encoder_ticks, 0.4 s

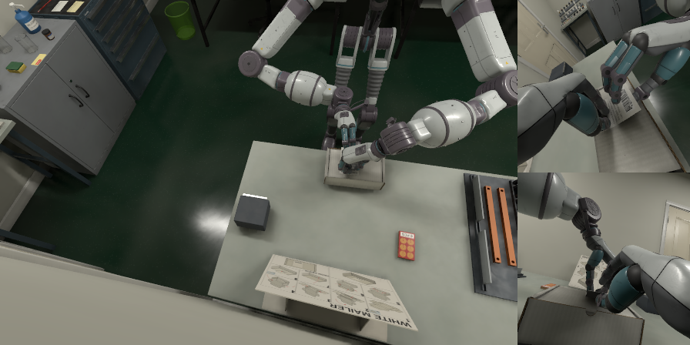R joints 61 44 -82 124 -50 -71 111, 646 -26 111, 79 28 -54, 59 -15 79, 23, tips 21 35 153, 30 78 154, 6 78 154. L joints 86 31 -69 92 81 -69 -28, 713 -10 92, -1 10 -99, -14 98 10, 8, tips 22 -44 153, 30 -71 154, 6 -72 154. Torso joints 483. Base. Camera 1292 -139 1094, -43 -21 -88, -24 96 -12
2745,2548,1118,3457,1485,1244,3310,23,21,35,153,30,78,154,6,78,154,3021,2400,1263,3097,2973,1267,1730,8,22,-44,153,30,-71,154,6,-72,154,483,0,0,2048

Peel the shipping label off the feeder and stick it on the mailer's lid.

2735,2554,1119,3479,1480,1234,3299,20,24,38,154,30,78,155,6,78,154,3019,2400,1259,3095,2968,1268,1730,14,22,-44,153,30,-81,157,5,-75,156,483,0,0,2048
